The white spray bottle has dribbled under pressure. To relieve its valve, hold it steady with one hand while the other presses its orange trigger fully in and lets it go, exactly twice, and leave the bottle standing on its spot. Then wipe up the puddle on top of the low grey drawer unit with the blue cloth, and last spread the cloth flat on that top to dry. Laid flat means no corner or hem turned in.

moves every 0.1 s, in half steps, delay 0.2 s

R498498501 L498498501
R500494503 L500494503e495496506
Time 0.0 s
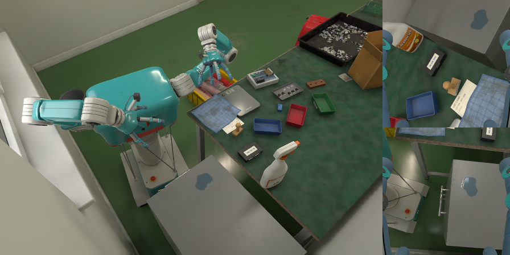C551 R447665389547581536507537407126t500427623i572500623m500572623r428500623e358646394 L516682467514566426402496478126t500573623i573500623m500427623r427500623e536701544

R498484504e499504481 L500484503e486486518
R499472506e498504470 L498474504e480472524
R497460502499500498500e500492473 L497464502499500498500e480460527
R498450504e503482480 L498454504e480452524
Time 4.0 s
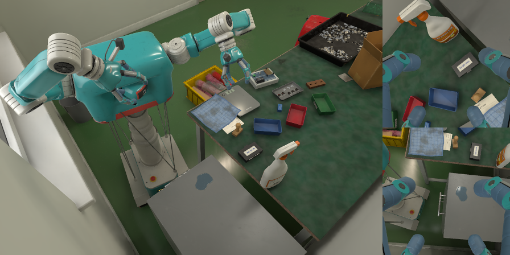C551 R447617389547581535507537407075t500454623i543500623m500543623r457500623e366618385 L538654425535581453422498437086t500552624i548500624m500452624r452500624e549643508

Rt500504500i495500500m500495500r505500500 L544536414512472503500
Rt500516497i484500496m500484496r516500496 L543536415512472503500
Rt500498500i510500501m500510501r490500501 L544536417510474503500
L545538421508476501500
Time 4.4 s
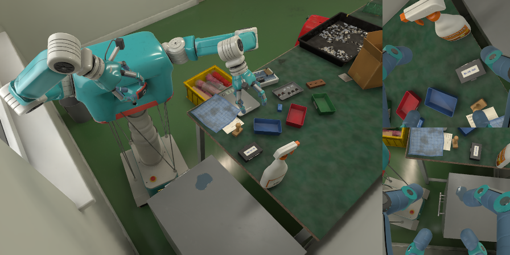C551 R447617389547581535507537407055t500463623i531500622m500531622r469500622e366618385 L548662406541586469437502422091t500553624i552500623m500448623r448500623e549648484

Rt500493501i512500502m500512502r488500502 L547538427507478503500
L548538434505480504500
L549538441502482503500
L544536451501486502500
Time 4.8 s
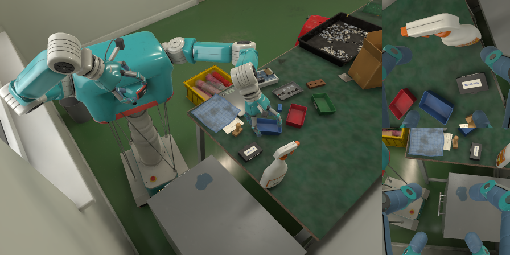C551 R447617389547581535507537407067t500459623i540500623m500540623r460500623e366618385 L559672390543589483452506413091t500553624i552500623m500448623r448500623e542651466

L538530463501488502500
L529520475498492501500
L518510484498496501500
L508502494
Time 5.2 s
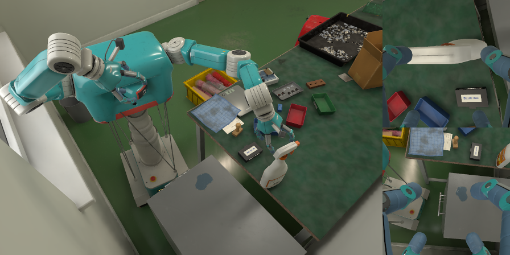C551 R447617389547581536507537407068t500459623i541500623m500541623r459500623e366618385 L567679381542590488460506408091t500553624i552500623m500448623r448500623e536654456

hold
L498496501499500498500
hold
hold
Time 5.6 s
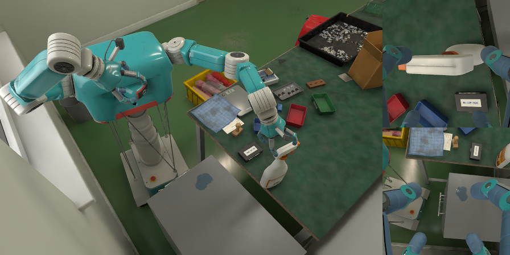C551 R447617389547581536507537407068t500459623i541500623m500541623r459500623e366618385 L568680380542590488461506408091t500553624i552500623m500448623r448500623e535654454

hold
hold
R500496503 L500494503
R498494504 L498494504
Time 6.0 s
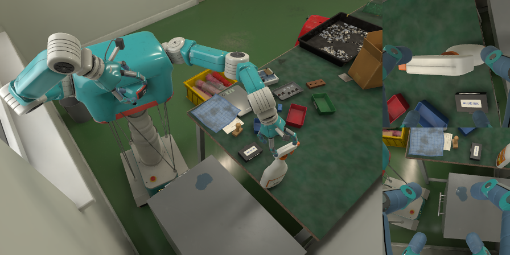C551 R447617389547581536507537407068t500459623i541500623m500541623r459500623e366618385 L568680380542590488461506408091t500553624i552500623m500448623r448500623e535654455

L498494504
hold
hold
Rt500503500i497500500m500497500r503500500 L503502500t500496500i497500500m500503500r503500500
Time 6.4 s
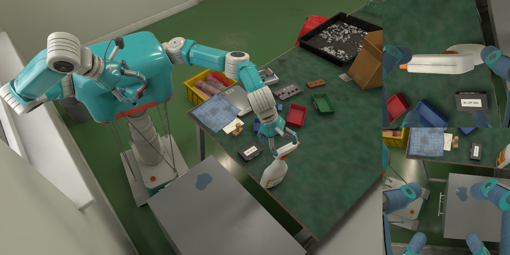C551 R447617389547581536507537407068t500459623i541500623m500541623r459500623e366618385 L568680380542590488461506408091t500553624i552500623m500448623r448500623e536653455

Rt500512500i488500500m500488500r512500500 L509508499t500494500i496500500m500504500r504500500
Rt500512500 L515518497i496500500m500504500r504500500
Rt500512500i488500500m500488500r512500500 L521524495i496500500m500504500r504500500
Rt500507498i489500497m500489497r511500497 L523532494i495500500m500505500r505500500
